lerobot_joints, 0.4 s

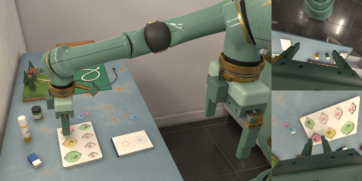R joints 76 22 -58 48 91 -104 52, 657 -261 28, 7 2 -100, 0 100 2, 31. L joints 126 21 -102 123 136 -90 124, 349 45 210, 0 0 -100, 0 100 0, 110. Torso joints 277. Camera 611 381 552, -21 -81 -55, -97 25 0
{"right_j1.pos": 75.9, "right_j2.pos": 21.9, "right_j3.pos": -57.9, "right_j4.pos": 47.7, "right_j5.pos": 90.8, "right_j6.pos": -104.2, "right_j7.pos": 52.1, "right_grip.pos": 28, "left_j1.pos": 125.8, "left_j2.pos": 21.0, "left_j3.pos": -101.9, "left_j4.pos": 123.4, "left_j5.pos": 135.9, "left_j6.pos": -90.2, "left_j7.pos": 124.0, "left_grip.pos": 100, "t1.pos": 277.3}

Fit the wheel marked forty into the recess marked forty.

{"right_j1.pos": 75.8, "right_j2.pos": 21.6, "right_j3.pos": -57.8, "right_j4.pos": 46.5, "right_j5.pos": 90.2, "right_j6.pos": -103.2, "right_j7.pos": 50.9, "right_grip.pos": 26, "left_j1.pos": 125.8, "left_j2.pos": 21.0, "left_j3.pos": -101.9, "left_j4.pos": 123.4, "left_j5.pos": 135.8, "left_j6.pos": -90.1, "left_j7.pos": 124.0, "left_grip.pos": 100, "t1.pos": 277.3}
